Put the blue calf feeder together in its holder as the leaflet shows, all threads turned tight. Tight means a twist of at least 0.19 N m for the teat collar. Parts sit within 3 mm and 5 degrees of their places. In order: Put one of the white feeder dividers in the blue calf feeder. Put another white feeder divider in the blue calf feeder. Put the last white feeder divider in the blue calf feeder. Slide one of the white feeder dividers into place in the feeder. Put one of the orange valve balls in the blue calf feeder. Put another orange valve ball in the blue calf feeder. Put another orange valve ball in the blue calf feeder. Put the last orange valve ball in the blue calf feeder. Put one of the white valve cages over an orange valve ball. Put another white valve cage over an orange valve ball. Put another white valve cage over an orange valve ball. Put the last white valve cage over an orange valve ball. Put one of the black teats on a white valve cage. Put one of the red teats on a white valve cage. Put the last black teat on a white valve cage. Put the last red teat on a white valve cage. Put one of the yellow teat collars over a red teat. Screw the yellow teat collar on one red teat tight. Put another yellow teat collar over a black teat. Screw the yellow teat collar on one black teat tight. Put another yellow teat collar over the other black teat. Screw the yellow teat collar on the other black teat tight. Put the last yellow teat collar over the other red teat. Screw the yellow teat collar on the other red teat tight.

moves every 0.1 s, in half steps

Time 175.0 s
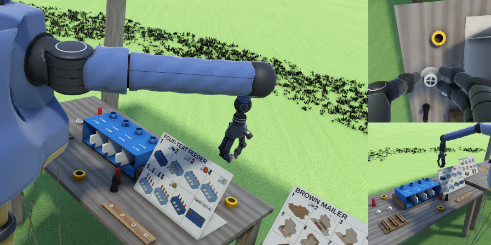C525 R584717640500600500420500440030t500472676i515526678m485524677e567589541

R409472538
R407472538e493488540
R407470538
R407468538
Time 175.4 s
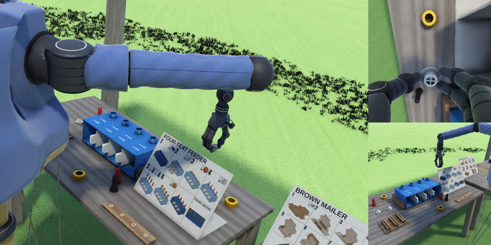C525 R564712649500600500420500440030t500472676i515526678m485524677e566586548

R407472537
R407470538e485490553
R406470541
R407470538
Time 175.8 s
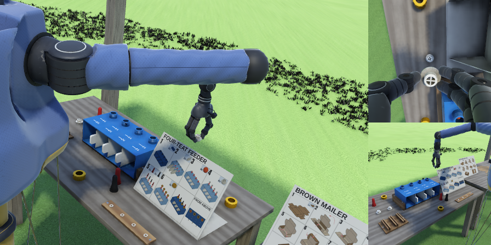C525 R544706658500600500420500440030t500472676i515526678m485524677e563583558

R409470538
R405470539e476474563
R405472539e470458570
R407474538e468470571
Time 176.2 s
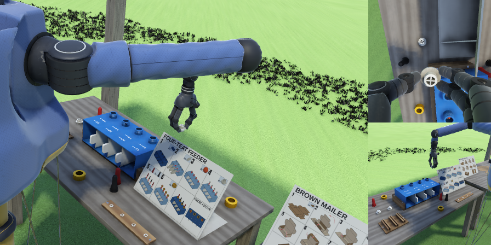C525 R524700667500600500420500440030t500472676i515526678m485524677e558577571

R405482539
R406492541500500500500
R409508538
R415524535e467518565
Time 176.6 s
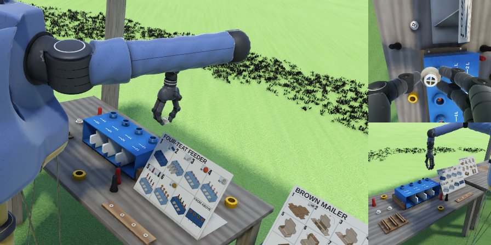C525 R504699676500600500420500440030t500472676i515526678m485524677e551577586

R429546526e468526558
R449556519e475534545
R469552509e486534527
R485534505
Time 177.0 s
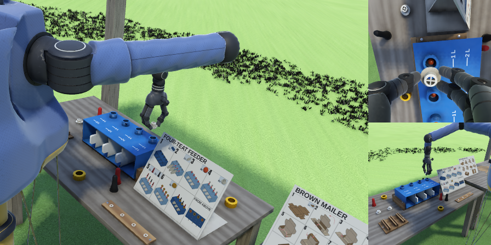C525 R493711681500600499420500440030t500472676i515526678m485524677e545582597

R494516499
R498502498
hold
hold
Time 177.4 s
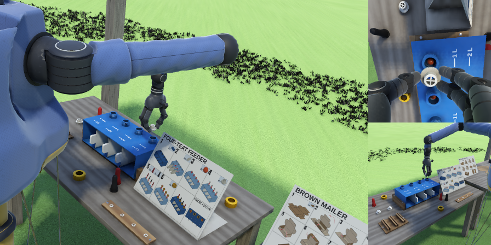C525 R492713681500600500420500440030t500472676i515526678m485524677e545584598

R499504496
R505514491
R508526486
R508532486
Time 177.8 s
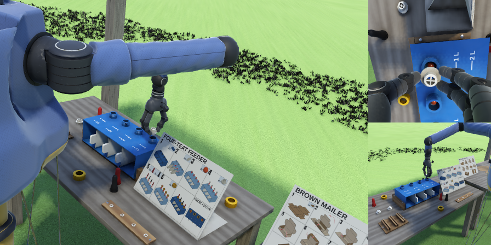C525 R494718679500600500420500440030t500472676i515526678m485524677e546586596

R504532489
R501526492
R497516496
R496508499
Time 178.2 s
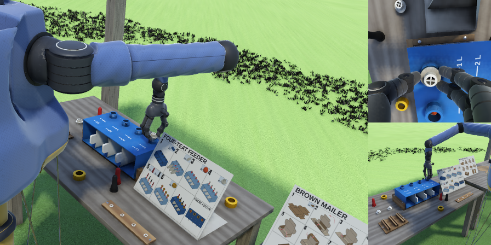C525 R494723678500600500420500440030t500472676i515526678m485524677e546589596

hold
Rt500506498i500494498m500495499
Rt500502500i500498500m500498500
Rt500499500i500501500m500501500
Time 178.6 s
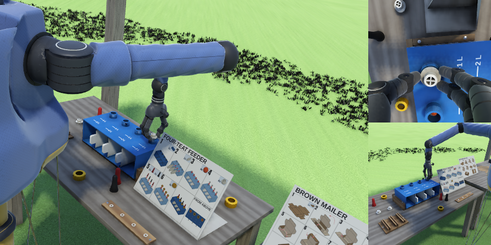C525 R494723678500600500420500440031t500472676i515527678m485525678e546590596

Rt500498500i500502500m500502500
Rt500497500i500504500m500504500
Rt500496500i500504500m500504500
Rt500496500i500504500m500506500
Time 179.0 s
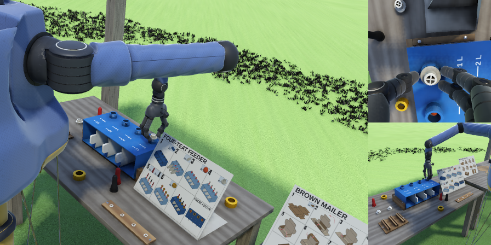C525 R494723678500600500420500440039t500468677i515531678m485529678e546590596

hold
hold
hold
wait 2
R498482498
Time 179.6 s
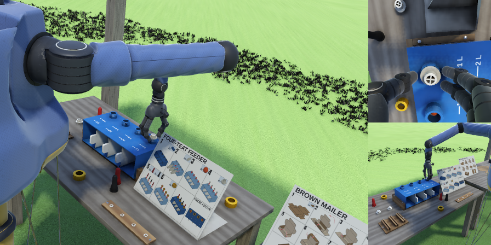C525 R494723678500600500420500440044t500466677i515532678m485533678e546590596

R502464498
R509438494500504500500e511468482
R518422489500510500500t500496500i500504500m500504500e514458473
R534416484500516500500
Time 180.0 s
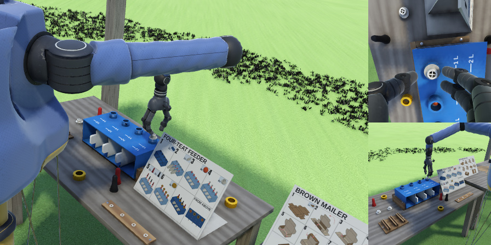C525 R497712678500600501418500443045t500465677i515533678m485533678e548583592

R549428477498522500500
R565442475498530500500
R572460471500532500500
R576474471500534500500e525494447
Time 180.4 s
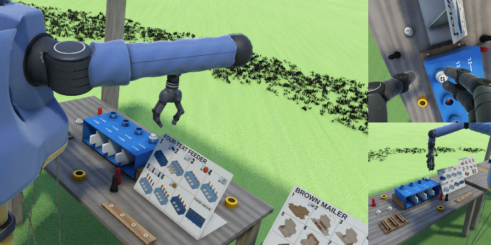C525 R511699672499600501408500461052t500462677i515536678m485536678e555579579

R574486469498534498500
R574498469498534498500
R573510467500534500500
R574524469500534500500
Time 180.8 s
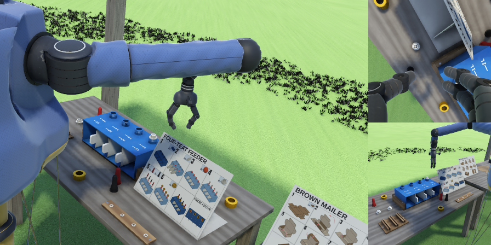C525 R527699666499600500401499486052t500462677i515536678m485536678e560580568

R570542472500532498500e516526463
R559560476500528498500e509530480
R547574480500522498500e506536489
R534584486502516498500e505544493
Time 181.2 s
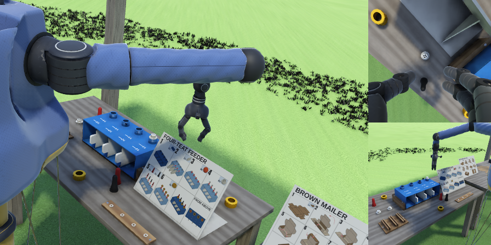C525 R541712660499600499400499508052t500462677i515536678m485536678e562586562

R524592488502512500500e500548502
R515594491e498548514
R505592495502504498500
R499592496502502498500
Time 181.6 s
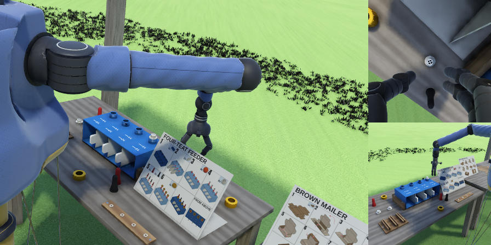C525 R546734658500600499401500514052t500462677i515536678m485536678e562596565

R498584498
R498564498
R498538498
R496516499e495506509
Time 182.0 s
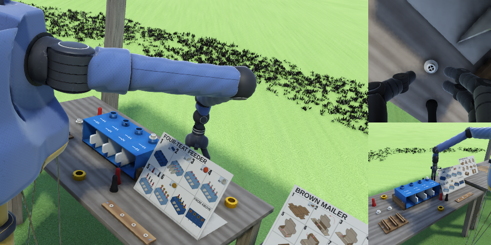C525 R546748658500600500401500514052t500462677i515536678m485536678e560603568

Re497502507
hold
hold
R498506500
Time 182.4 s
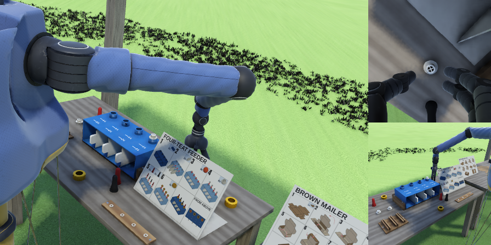C525 R546749658500600500401500514052t500462677i515536678m485536678e560603568

R498520498
R498538498
R498552498
R496554499
